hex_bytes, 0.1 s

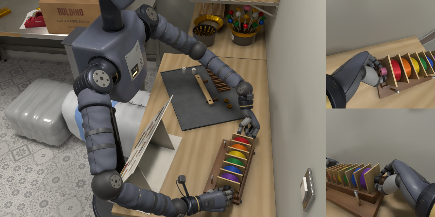R 195 1105 676, 55 53 64, 83 -44 -35, 14, tips 15 26 124, 15 67 126, 6 43 73, -10 40 66, -21 39 60. L 307 1103 930, -53 64 -56, -85 -39 36, 13, tips 15 -27 124, 15 -66 126, 6 -44 74, -10 -40 66, -21 -39 59. Base. Camera 1170, -3 69 72, 100 4 0

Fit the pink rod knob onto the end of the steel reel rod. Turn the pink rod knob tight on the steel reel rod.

7FC8018048627FF88EFFF80983A7E880B7D27E98008008008017FF7F27FC7FF7F37FE7FC803871800871FFF8087C07EF80C8357E88038077EC8008007F27FF8007F2800800800
